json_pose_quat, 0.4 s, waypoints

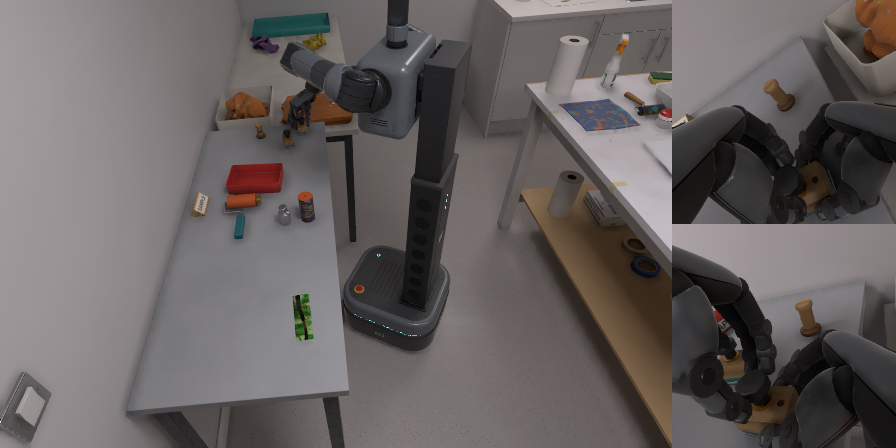R 538 -152 908, -50 65 -57, 79 61 0, 34, tips 17 17 124, 25 67 125, 6 67 124, -14 43 56. L 522 -141 948, -1 0 -100, -72 -70 1, 33, tips 17 -21 123, 26 -71 125, 6 -71 125, -13 -41 66. Base. Camera -394 1221 1873, 36 -62 -69, -89 -45 -6
{"right": {"position": [0.538, -0.152, 0.908], "rotation": [0.415, -0.393, -0.794, -0.205], "gripper": 0.034, "thumb": [0.017, 0.017, 0.124], "index": [0.025, 0.067, 0.125], "middle": [0.006, 0.067, 0.124], "ring": [-0.014, 0.043, 0.056]}, "left": {"position": [0.522, -0.141, 0.948], "rotation": [0.002, 0.921, -0.390, -0.003], "gripper": 0.033, "thumb": [0.017, -0.021, 0.123], "index": [0.026, -0.071, 0.125], "middle": [0.006, -0.071, 0.125], "ring": [-0.013, -0.041, 0.066]}, "base": [0.000, 0.000, 0.000]}

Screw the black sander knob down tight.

{"right": {"position": [0.538, -0.152, 0.905], "rotation": [0.415, -0.394, -0.794, -0.204], "gripper": 0.019, "thumb": [0.018, 0.048, 0.116], "index": [0.024, 0.051, 0.120], "middle": [0.006, 0.054, 0.119], "ring": [-0.013, 0.043, 0.056]}, "left": {"position": [0.522, -0.141, 0.949], "rotation": [0.004, 0.890, -0.455, -0.002], "gripper": 0.012, "thumb": [0.017, -0.027, 0.123], "index": [0.026, -0.066, 0.125], "middle": [0.006, -0.063, 0.125]}}
